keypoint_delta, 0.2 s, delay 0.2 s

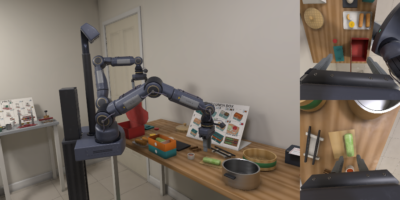R 296 467 1109, -1 100 0, -61 0 -79, 41. L -88 179 1686, 0 100 0, -83 0 -56, 110. Base. Camera 559, -1 16 99, 100 5 0

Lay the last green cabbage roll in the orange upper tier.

R520510484501500500504500498 L500500500 B500500500
